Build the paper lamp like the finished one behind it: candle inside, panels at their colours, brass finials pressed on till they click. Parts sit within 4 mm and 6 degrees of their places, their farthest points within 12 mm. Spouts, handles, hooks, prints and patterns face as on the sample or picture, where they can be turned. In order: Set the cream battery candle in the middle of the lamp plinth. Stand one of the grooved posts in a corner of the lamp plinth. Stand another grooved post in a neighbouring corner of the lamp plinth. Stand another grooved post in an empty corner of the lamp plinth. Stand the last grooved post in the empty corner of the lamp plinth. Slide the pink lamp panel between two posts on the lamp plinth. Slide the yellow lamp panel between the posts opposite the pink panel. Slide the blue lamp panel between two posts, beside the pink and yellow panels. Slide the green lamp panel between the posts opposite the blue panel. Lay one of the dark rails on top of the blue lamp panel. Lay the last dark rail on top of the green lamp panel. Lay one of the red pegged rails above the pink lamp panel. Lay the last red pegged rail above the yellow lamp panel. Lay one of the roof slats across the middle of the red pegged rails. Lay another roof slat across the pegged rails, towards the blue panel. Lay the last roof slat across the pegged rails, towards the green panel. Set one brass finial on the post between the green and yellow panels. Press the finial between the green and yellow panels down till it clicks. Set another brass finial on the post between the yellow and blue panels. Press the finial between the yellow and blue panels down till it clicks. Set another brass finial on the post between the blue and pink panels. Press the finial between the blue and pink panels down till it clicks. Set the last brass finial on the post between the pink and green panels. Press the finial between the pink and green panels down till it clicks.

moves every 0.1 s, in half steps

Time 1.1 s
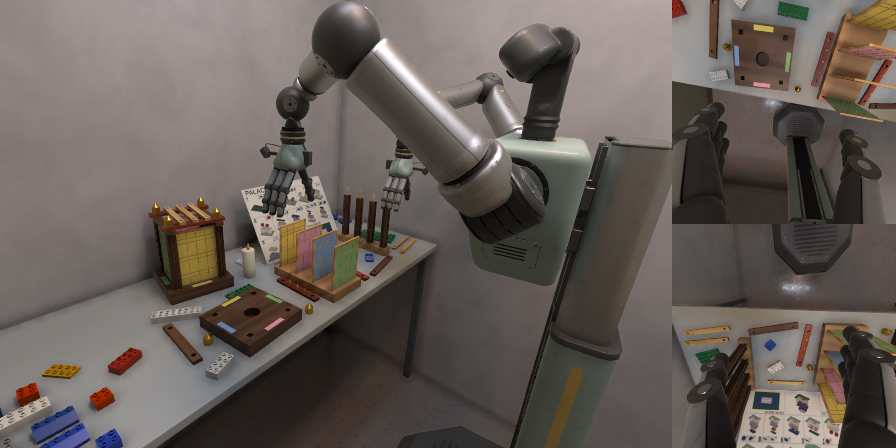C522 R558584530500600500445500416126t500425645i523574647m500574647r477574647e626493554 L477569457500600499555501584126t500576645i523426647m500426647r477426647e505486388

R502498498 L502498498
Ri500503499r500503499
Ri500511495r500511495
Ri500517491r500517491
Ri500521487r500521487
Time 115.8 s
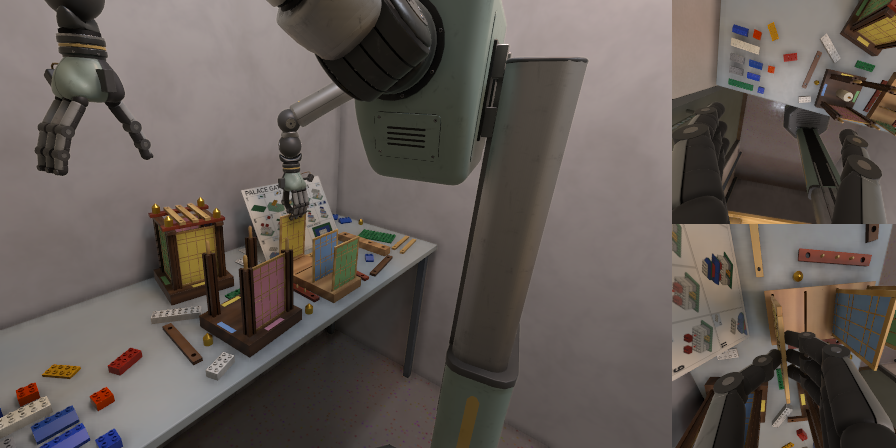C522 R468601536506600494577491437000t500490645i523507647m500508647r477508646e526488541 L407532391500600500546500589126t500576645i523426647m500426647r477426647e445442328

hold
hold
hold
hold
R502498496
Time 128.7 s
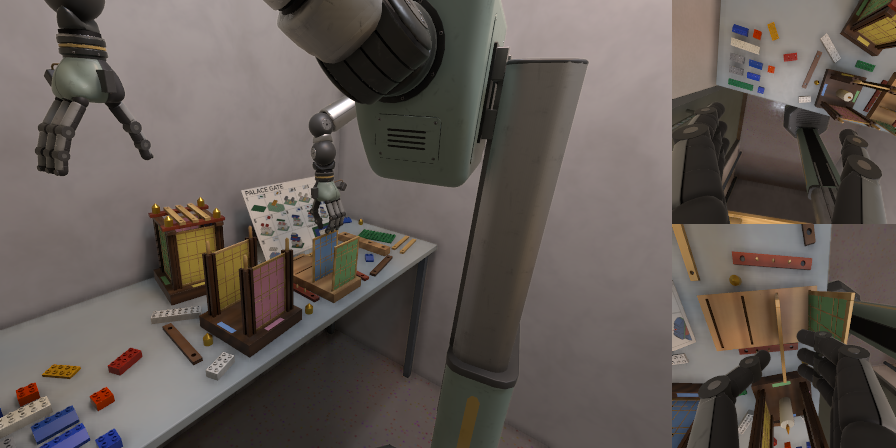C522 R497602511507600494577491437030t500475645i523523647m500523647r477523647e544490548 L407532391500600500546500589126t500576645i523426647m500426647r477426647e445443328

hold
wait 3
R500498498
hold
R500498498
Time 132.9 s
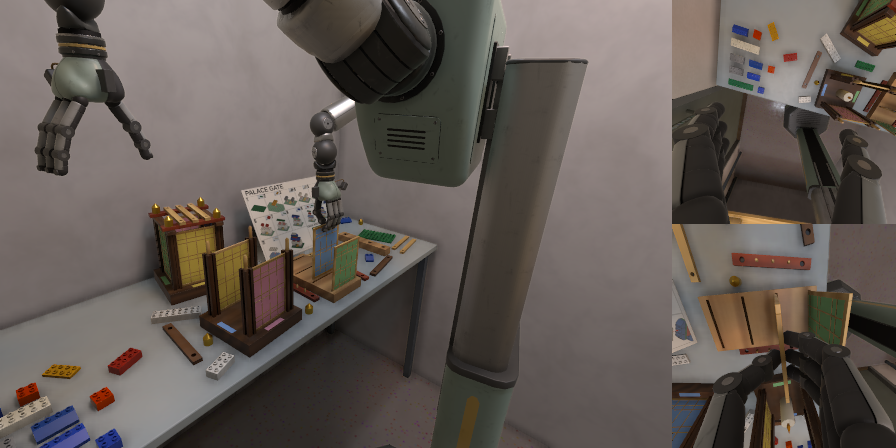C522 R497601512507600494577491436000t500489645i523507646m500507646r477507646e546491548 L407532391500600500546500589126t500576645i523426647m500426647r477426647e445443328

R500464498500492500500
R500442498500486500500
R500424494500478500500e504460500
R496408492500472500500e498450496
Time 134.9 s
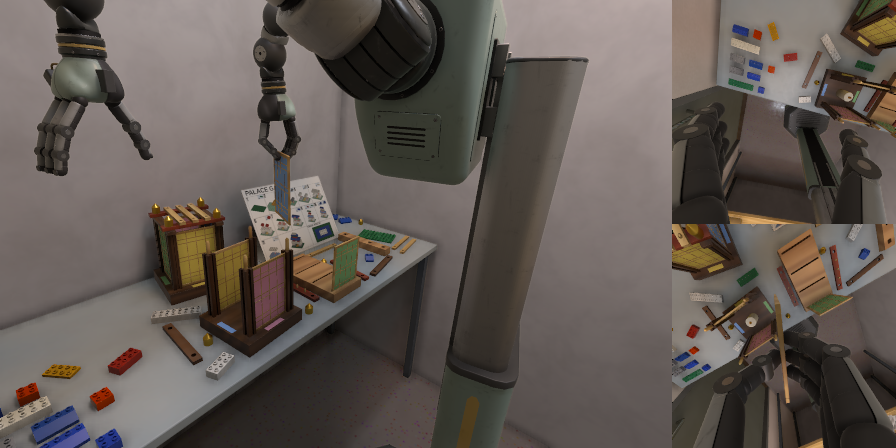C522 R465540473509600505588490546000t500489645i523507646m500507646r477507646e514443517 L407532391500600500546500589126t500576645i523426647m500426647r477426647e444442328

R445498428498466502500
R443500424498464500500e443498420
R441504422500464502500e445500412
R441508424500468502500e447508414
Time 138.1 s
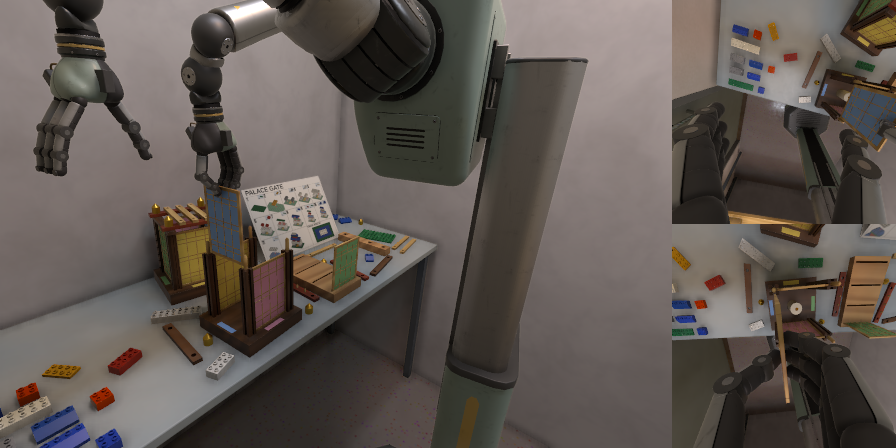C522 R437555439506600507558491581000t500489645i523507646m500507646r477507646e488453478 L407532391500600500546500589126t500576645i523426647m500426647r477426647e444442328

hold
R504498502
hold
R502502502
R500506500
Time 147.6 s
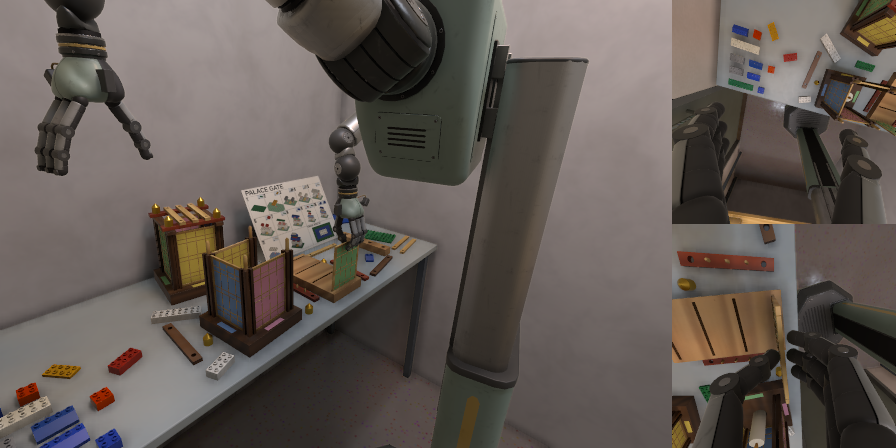C522 R515611497506600494576491436005t500487645i523512647m500510647r477514646e550498548 L407532391500600500546500589126t500576645i523426647m500426647r477426647e444442328

Rt500505500i500495500m500494500r500496500
Rt500499500i500495500m500499499r500495500
Rt500499500i500495500m500499499r500495500
Ri500500499r500495500
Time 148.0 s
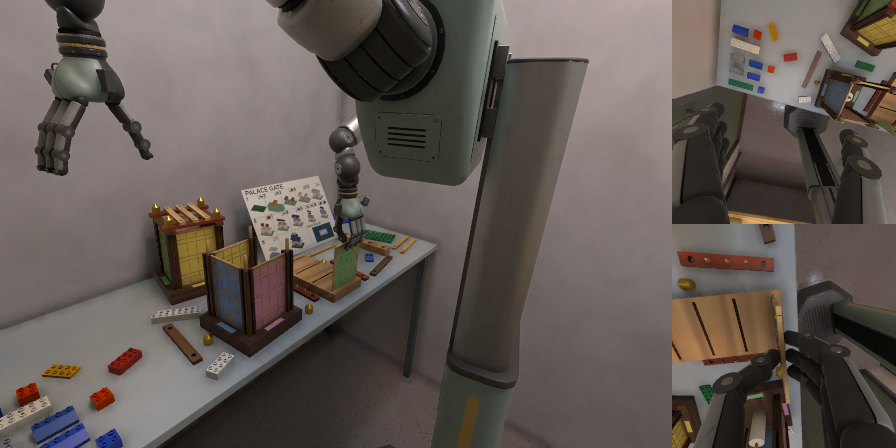C522 R515611497506600494576491436003t500487645i523507647m500508647r477509647e550498548 L407532391500600500546500589126t500576645i523426647m500426647r477426647e444442328

Ri500501500r500495500
Rt500505498i500497499m500498499r500500499
Rt500510496i500494498m500495498r500498498
Rt500514494i500492497m500493497r500496497
Rr500494497
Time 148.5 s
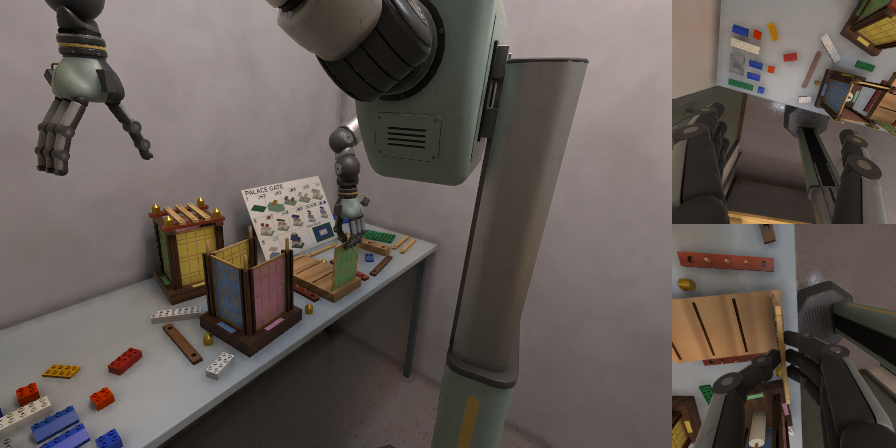C522 R515611498506600494576491436000t500489645i523507647m500507646r477507646e550498548 L407532391500600500546500589126t500576645i523426647m500426647r477426647e444442328

R502490498
R502480500
R502470500i500492497
R502466500
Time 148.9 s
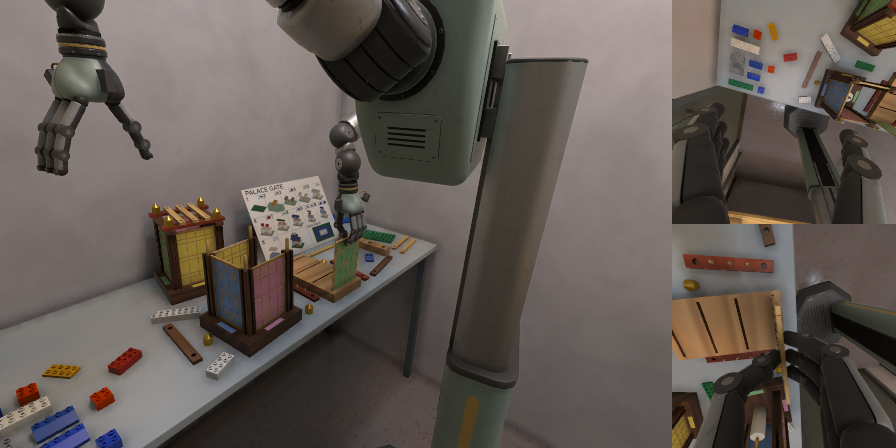C522 R515607498506600494576491436000t500489645i523506647m500507646r477507646e551496549 L407532391500600500546500589126t500576645i523426647m500426647r477426647e444442328

R502468498
R502476500
R502486500
hold
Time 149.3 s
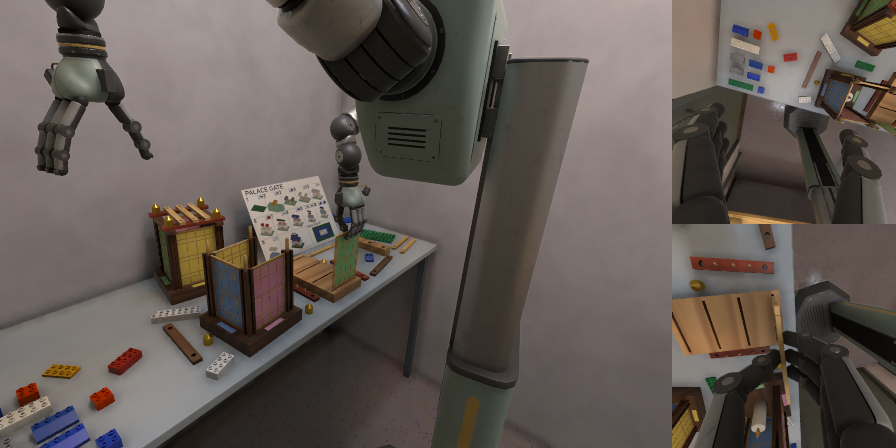C522 R515602498506600494576491436000t500489645i523506647m500507646r477507646e553494549 L407532391500600500546500589126t500576645i523426647m500426647r477426647e444442328

hold
hold
hold
R500498498
R500500496
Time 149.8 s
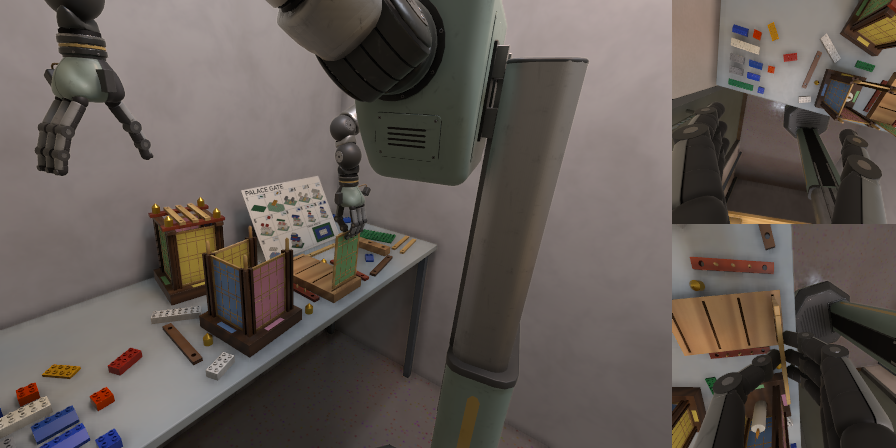C522 R515602497506600494576491436000t500489645i523506647m500507646r477507646e553494549 L407532391500600500546500589126t500576645i523426647m500426647r477426647e444442328

R500500496
hold
hold
hold
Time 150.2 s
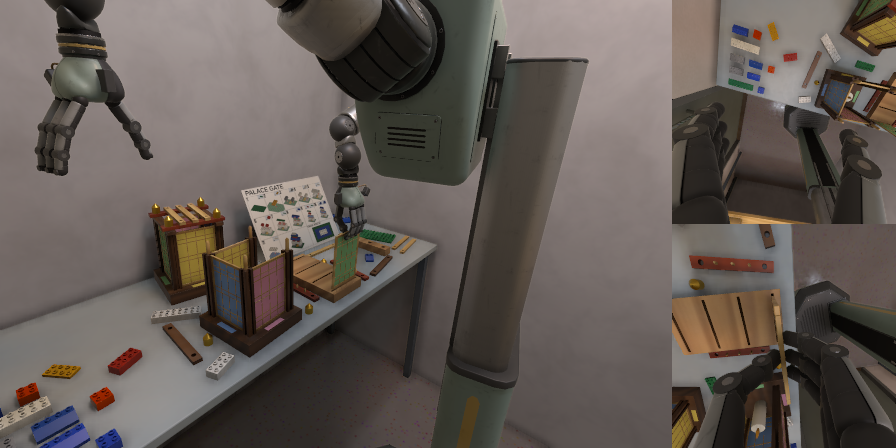C522 R515602497506600494576491436000t500489645i523506647m500507646r477507646e552494549 L407532391500600500546500589126t500576645i523426647m500426647r477426647e444442328

R502484498500496500500
R500466498500490500500
R494444496500482500500e492466500
R490428494500474500500e486456498 Le498500502
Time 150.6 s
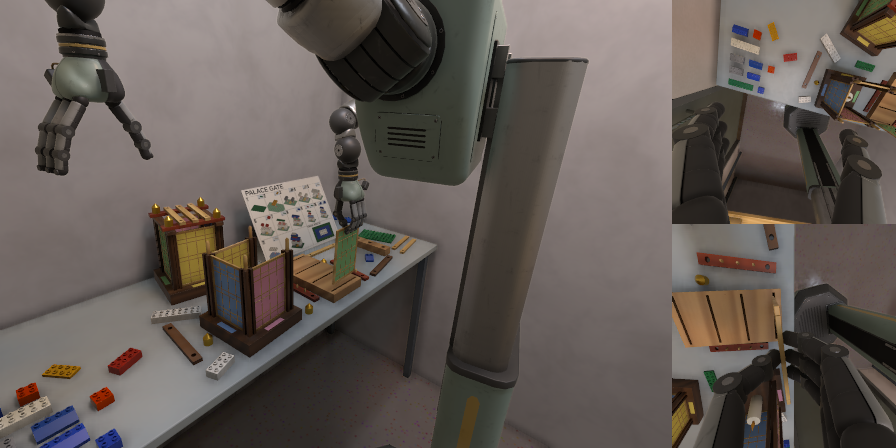C522 R514596497507600495581491442000t500489645i523506647m500507646r477507646e552490549 L407532391500600500546500589126t500576645i523426647m500426647r477426647e444442328

R484420488500468500500
R478422484500466500500
R470426482502466500500e456448486
R466432480502466500500e450434482
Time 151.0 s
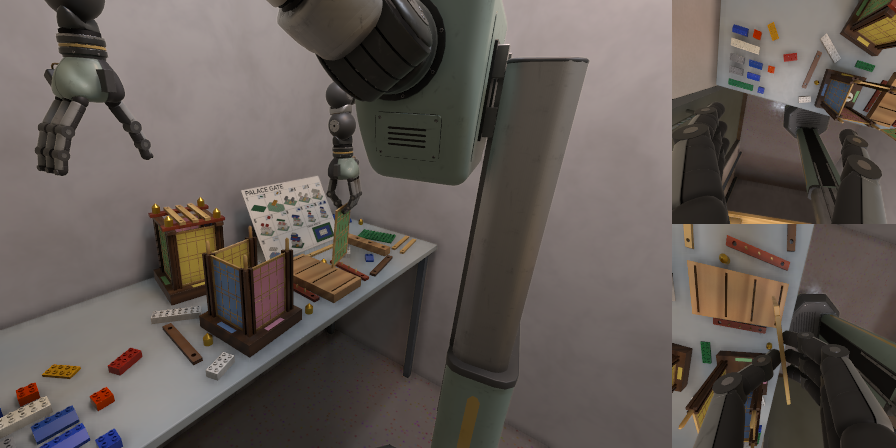C522 R509579494508600497593492464000t500489645i523506647m500507646r477507646e547480548 L407532391500600500546500589126t500576645i523426647m500426647r477426647e444442328

R466440476500464500500e452438478
R464442476500464500500e454438472
R460446474500464500500e454438470
R460450474500464500500e456446468
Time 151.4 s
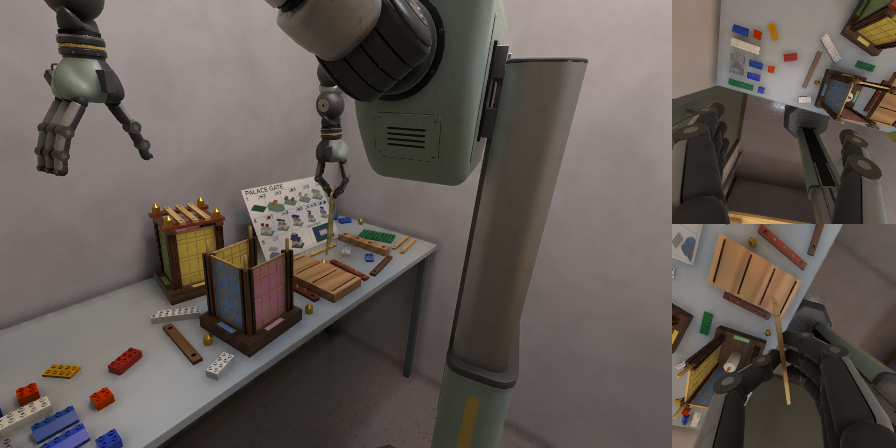C522 R501566489508600499599492489000t500489645i523506647m500507646r477507646e537466542 L407532391500600500546500589126t500576645i523426647m500426647r477426647e444442328

R458454474500466500500e458456468
R458456474498466500500
R456458472498464500500e462460464
R454460472500464500500e460446454
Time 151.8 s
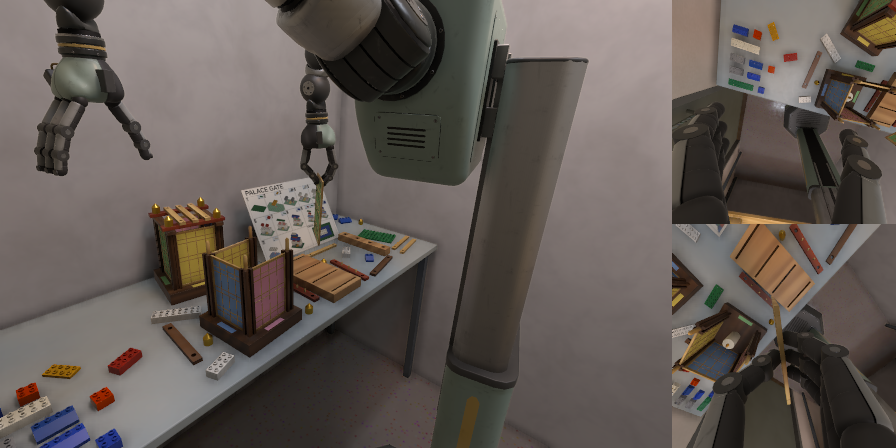C522 R491557484508600501598492516000t500489645i523506647m500507646r477507646e528456535 L407532391500600500546500589126t500576645i523426647m500426647r477426647e444442328

R454460472500466500500e462450450
R452460470500466500500
R450462468500464502500
R450466470500464502500i500492496m500493497r500495498
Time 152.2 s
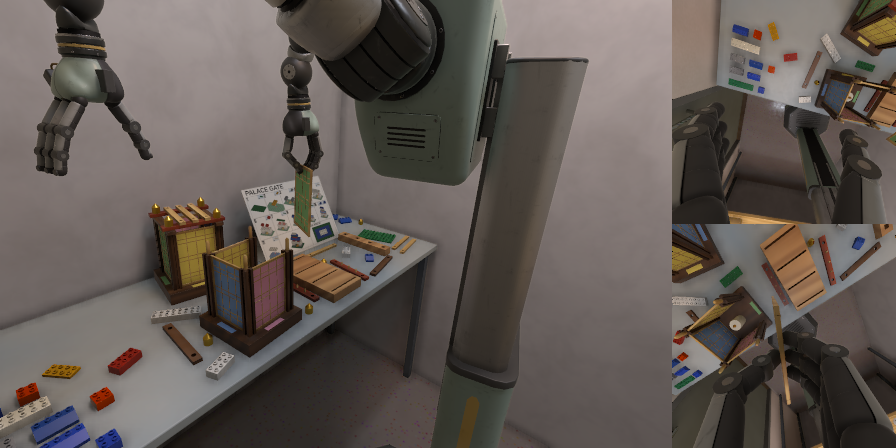C522 R480548477508600504591492541000t500489645i523506647m500507646r477507646e520447525 L407532391500600500546500589126t500576645i523426647m500426647r477426647e444442328

R448466468498466500500
R444466466498466500500
R442472466500466502500
R442478464500468502500
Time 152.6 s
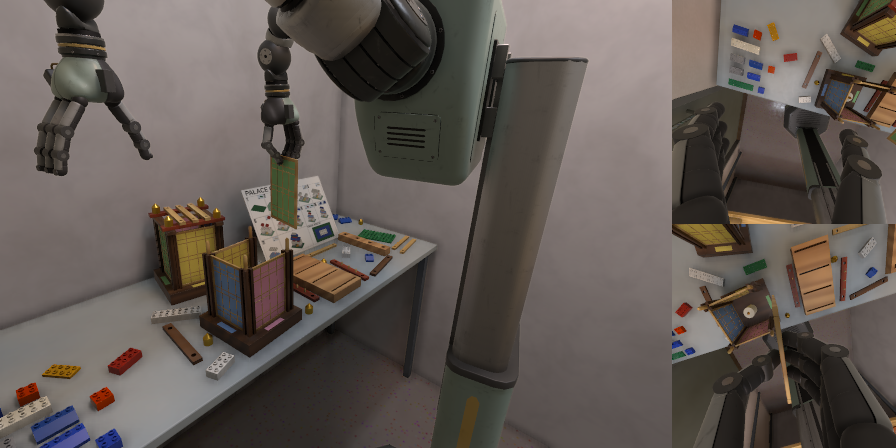C522 R467542471506600505577492564000t500489645i523505646m500507646r477508646e512443515 L407532391500600500546500589126t500576645i523426647m500426647r477426647e444442328

R450490468500474500500
R458502474500480500500
R472516482500484502500e472506468
R482526490498486502500e478510478
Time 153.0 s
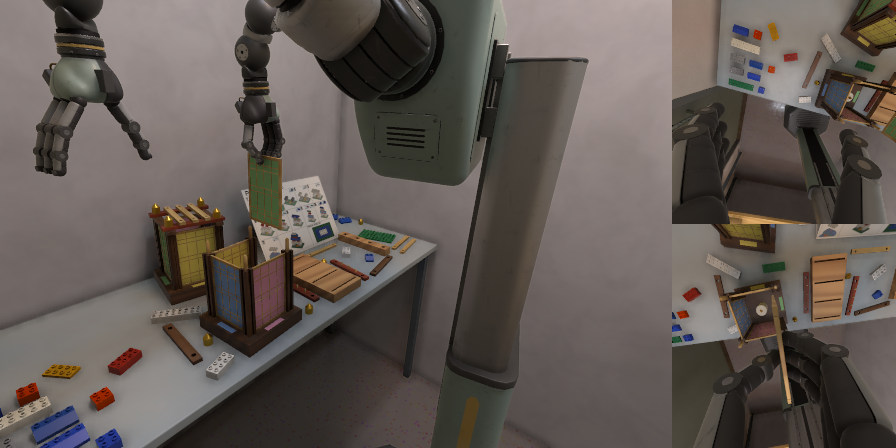C522 R456542464506600507565491575000t500489645i523505646m500507646r477508646e505443506 L407532391500600500546500589126t500576645i523426647m500426647r477426647e444442328

R492530496498488502500
R496528498500490502500
R500518500
R502506500500498500500
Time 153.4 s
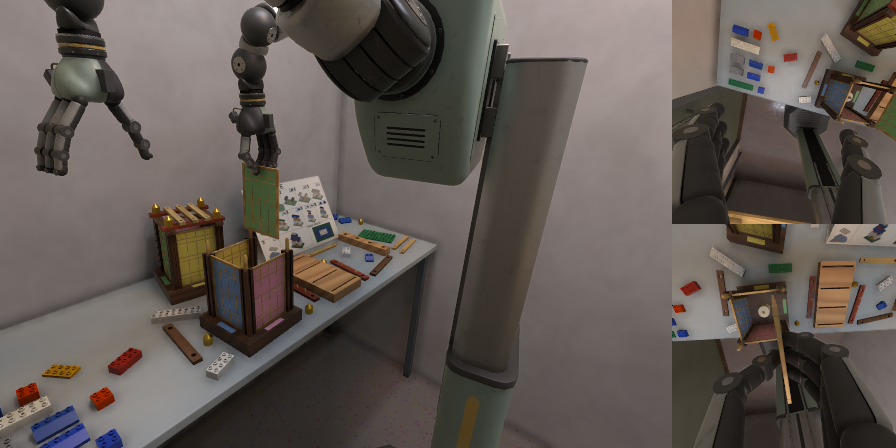C522 R455548464505600507560492580000t500489645i523505646m500507646r477508646e502445505 L407532391500600500546500589126t500576645i523426647m500426647r477426647e444442328

hold
hold
hold
hold
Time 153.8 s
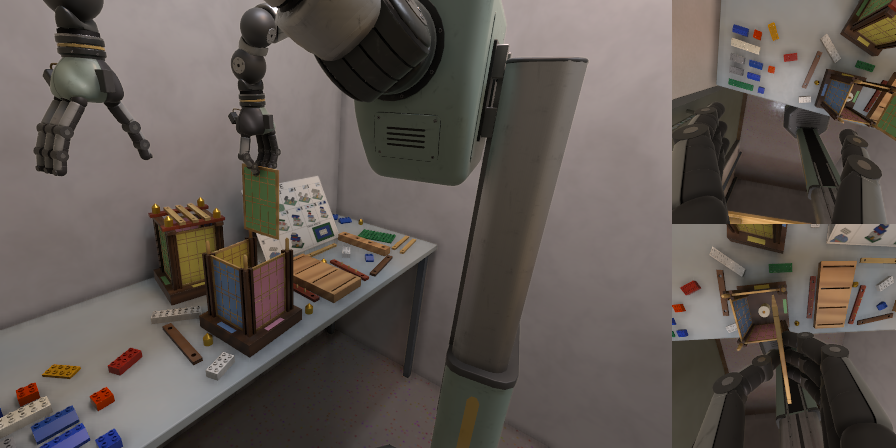C522 R454548464505600507559492580000t500489645i523505646m500507646r477508646e502445505 L407532391500600500546500589126t500576645i523426647m500426647r477426647e444442328

R506498502
R506498504
hold
hold
hold
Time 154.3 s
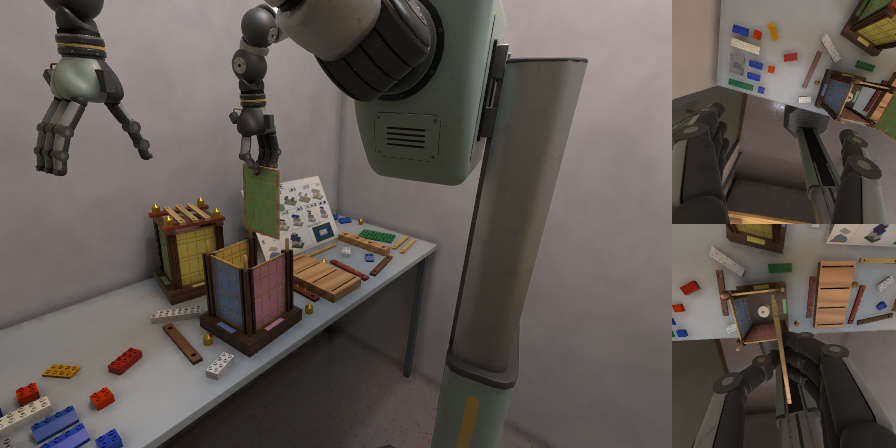C522 R455548464505600507559492580000t500489645i523505646m500507646r477508646e502445505 L407532391500600500546500589126t500576645i523426647m500426647r477426647e444442328

R508498508500502500500
R512500516500502498500
R514502522502502496500
R514502520502504496500
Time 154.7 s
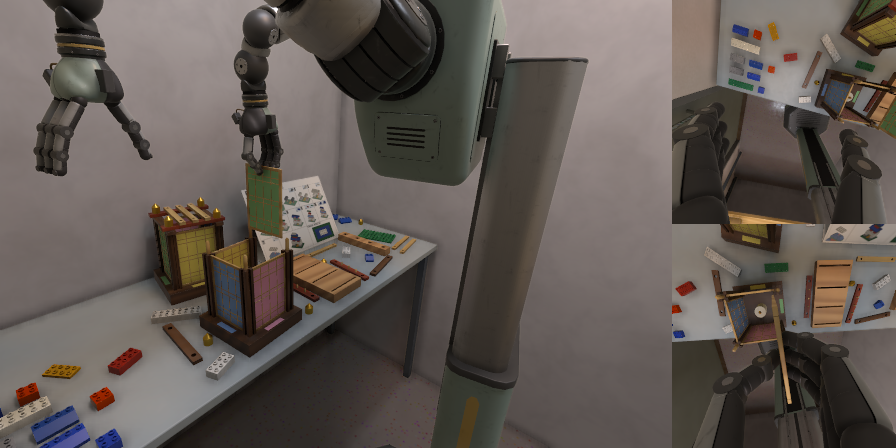C522 R456548467506600507560490579000t500489645i523505646m500507646r477508646e503445506 L407532391500600500546500589126t500576645i523426647m500426647r477426647e444442328

R510508512
R506516506
R504520502
R502520500
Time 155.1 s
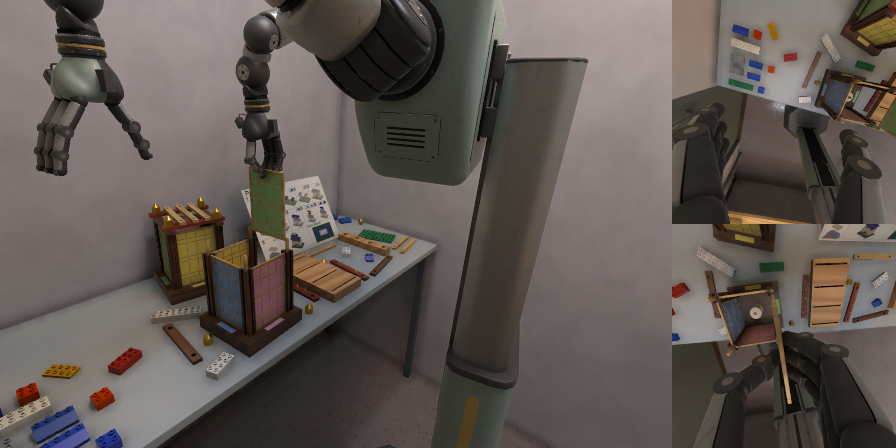C522 R457551469507599507561490578000t500489645i523505646m500507646r477508646e503447507 L407532391500600500546500589126t500576645i523426647m500426647r477426647e444442328

R504520500
R504520500
hold
hold
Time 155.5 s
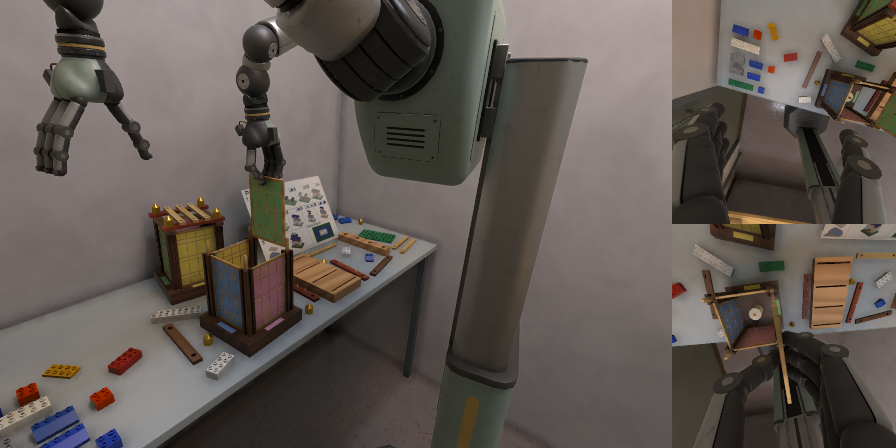C522 R457555468508599508561489578000t500489645i523505646m500507646r477508646e501450508 L407532391500600500546500589126t500576645i523426647m500426647r477426647e444442328

R504498500
hold
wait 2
R502504502
R502508502
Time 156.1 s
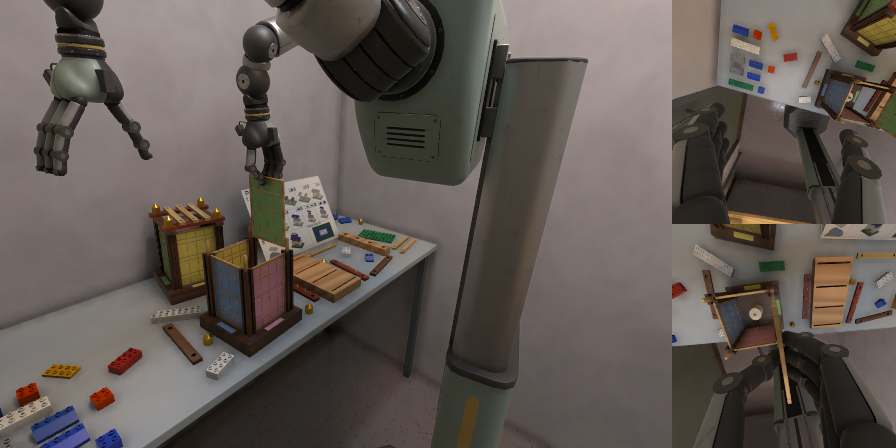C522 R457556468507599507561489578000t500489645i523505646m500507646r477508646e501450508 L407532391500600500546500589126t500576645i523426647m500426647r477426647e444442328

R502510502
R504510502
R504510502
R504508502
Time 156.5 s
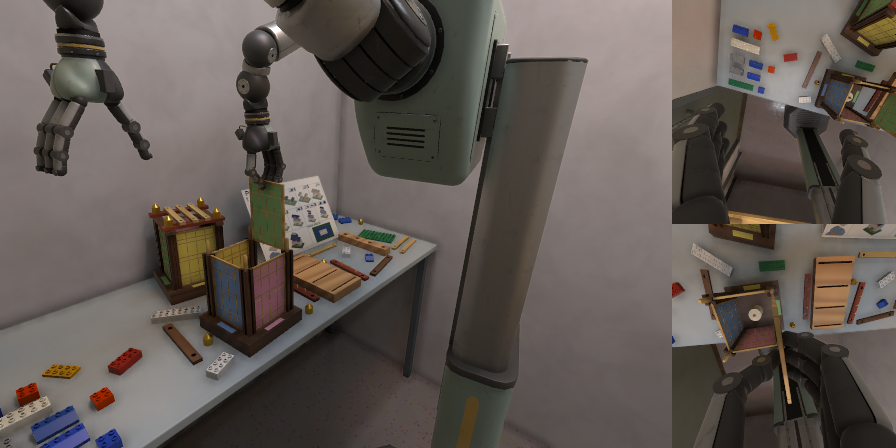C522 R457558469508599507561489578000t500489645i523505646m500507646r477508646e501451508 L407532391500600500546500589126t500576645i523426647m500426647r477426647e444442328

hold
R504500500
hold
hold
R504512502
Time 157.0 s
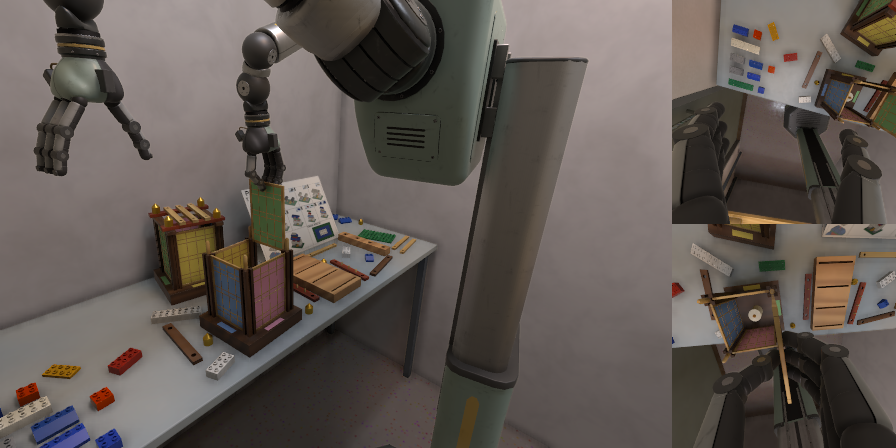C522 R457559469507599508561490578000t500489645i523505646m500507646r477508646e500452508 L407532391500600500546500589126t500576645i523426647m500426647r477426647e444442328

R504528502
R502546500
R502558500
R504562500
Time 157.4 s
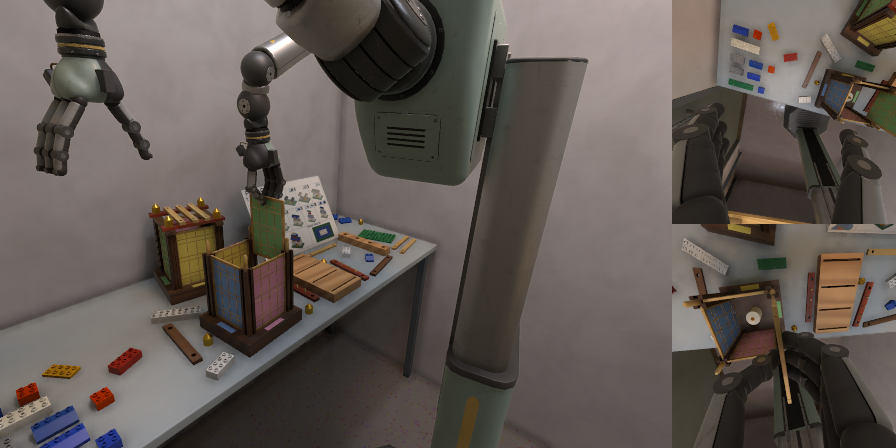C522 R457570469508599508561489578000t500489645i523505646m500507646r477508646e497458508 L407532391500600500546500589126t500576645i523426647m500426647r477426647e444442328

R504562500
R504562498
R504562500
R504562500e484540492
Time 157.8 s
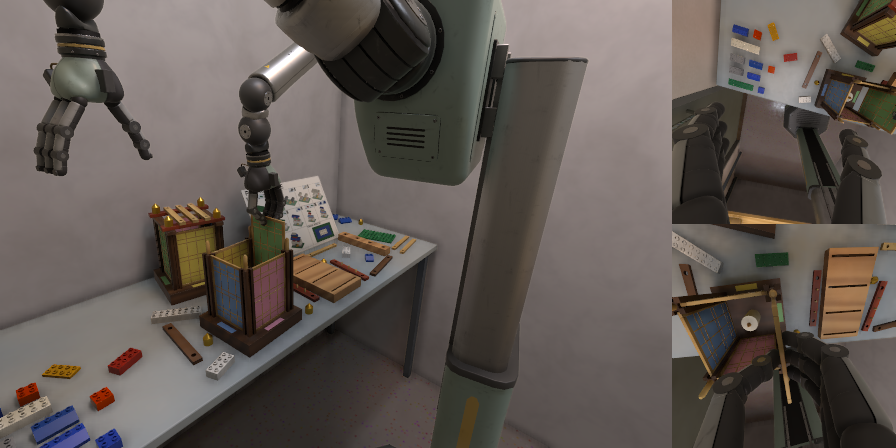C522 R457584469508599508561489578000t500489645i523505646m500507646r477508646e493467507 L407532391500600500546500589126t500576645i523426647m500426647r477426647e444442328

R504562500e484540490
R504562500e484544488
R502562500
R502550500
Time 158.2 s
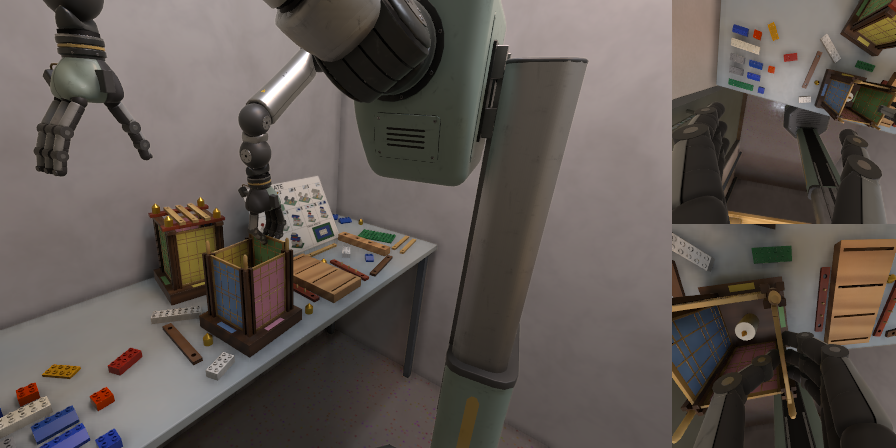C522 R457598469508599508561489578000t500489645i523505646m500507646r477508646e490476504 L407532391500600500546500589126t500576645i523426647m500426647r477426647e444443328

R504534500
R504522500
R504516500
hold
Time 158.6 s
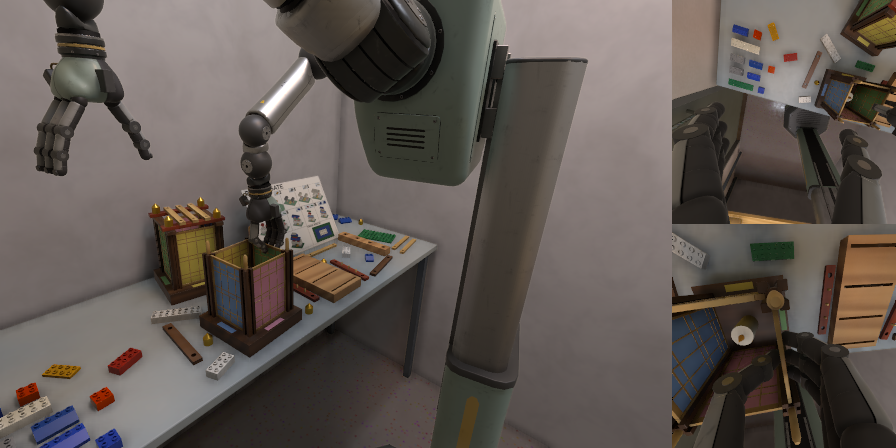C522 R457603468508599508561489579000t500489645i523505646m500507646r477508646e489481504 L407532391500600500546500589126t500576645i523426647m500426647r477426647e444442328

R502500500
hold
Rt500511496i500494498m500492497r500494498
Rt500508496i500495498m500494497r500495498
Rt500503499i500498499m500498499r500498499
Rt500499500i500500499m500501500r500501500
Ri500501500
Rt500499500i500501500m500501500r500501500
Rt500499500i500501500m500501500r500501500
Rt500497500i500503500m500503500r500503500
Rt500492500i500509500m500508500r500506500
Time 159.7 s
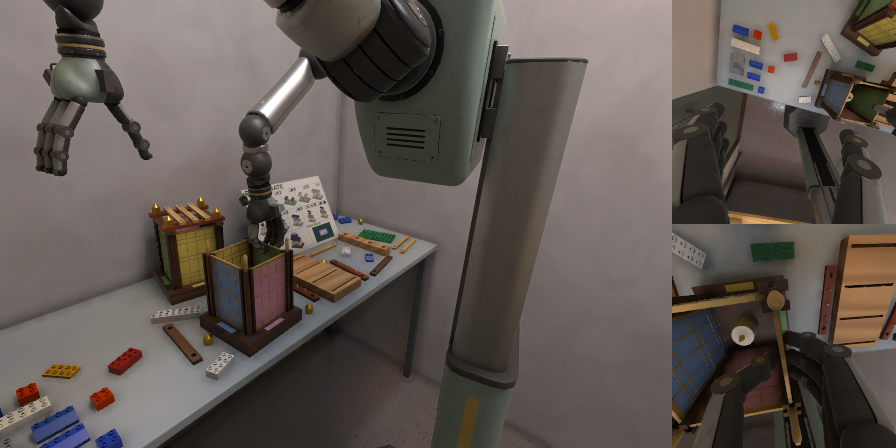C522 R457603468507599508561489579005t500487645i523508646m500509646r477511647e489481504 L407532391500600500546500589126t500576645i523426647m500426647r477426647e444442328

Rt500491500i500511500m500510500r500508500
Rt500494500r500507500
hold
hold
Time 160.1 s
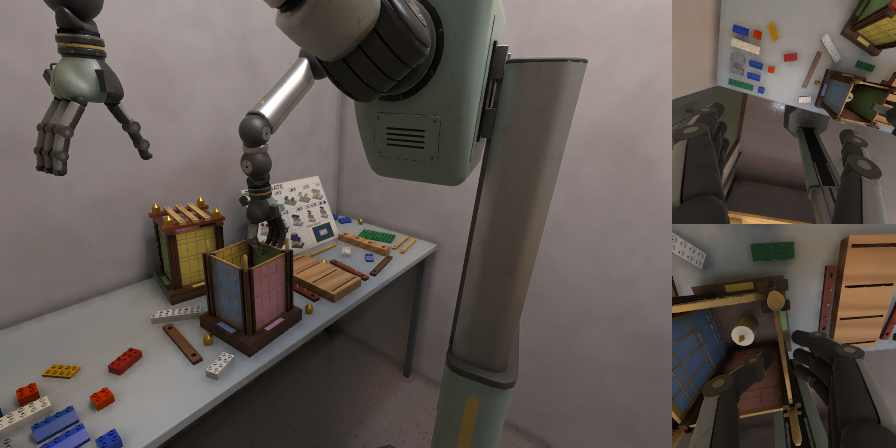C522 R457603468507599508561489579021t500479645i523518646m500519646r477518646e489481504 L407532391500600500546500589126t500576645i523426647m500426647r477426647e444442328

R502496502
R502484502
R502468502
R504454500
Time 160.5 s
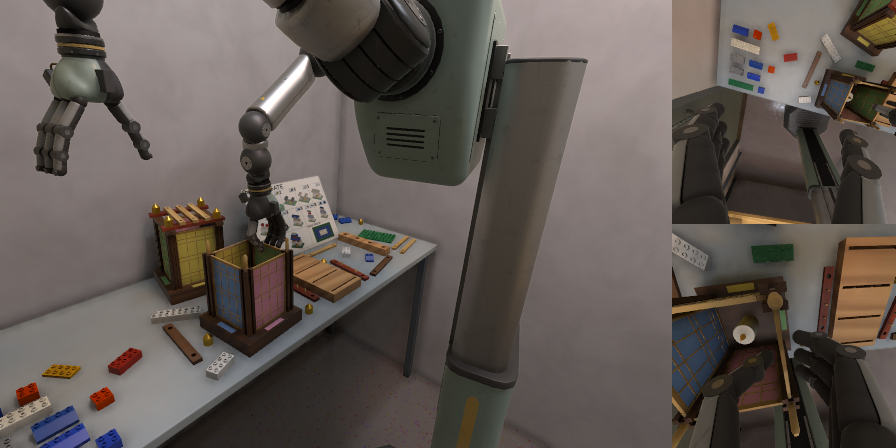C522 R457599469507599508561489578022t500479645i523519646m500519647r477519647e489479504 L407532391500600500546500589126t500576645i523426647m500426647r477426647e444442328

R506446500
R504444502500502500500
R506448506500504500500t500498500i500502500m500502500r500502500
R514460512498506500500t500495500i500506500m500505500r500505500
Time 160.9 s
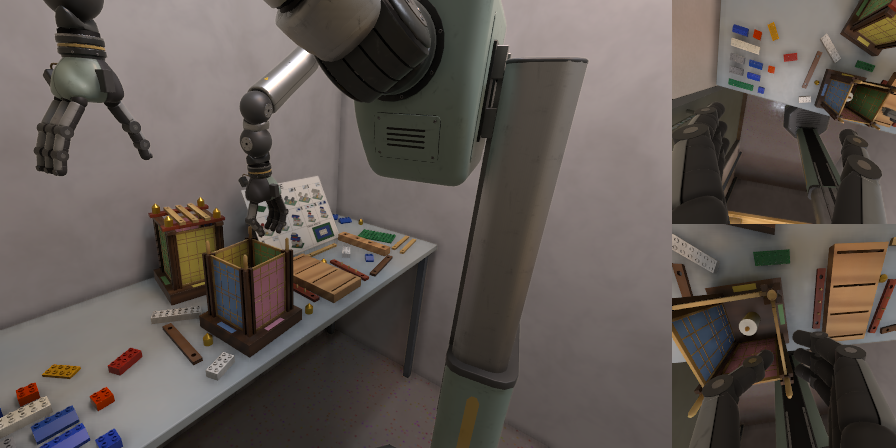C522 R457588469507599508562489578023t500479645i523519646m500520647r477520647e492471507 L407532391500600500546500589126t500576645i523426647m500426647r477426647e444442328

R522472518498508502500m500505500r500505500
R534482528500510500500
R544494538500512500500
R558508550500518500500e538498552
